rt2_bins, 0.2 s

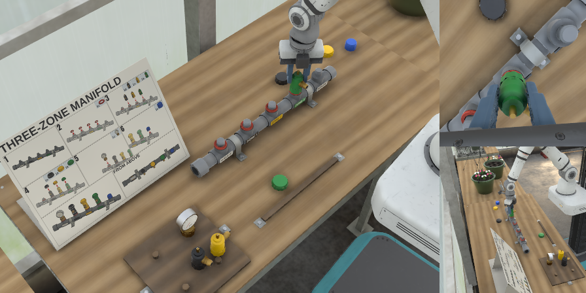R 533 -19 115, 0 0 -100, -72 -69 0, 31. Base. Camera -48 947 1228, 41 -46 -79, -75 -67 0

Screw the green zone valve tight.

0 128 128 128 127 128 128 149 128 128 128
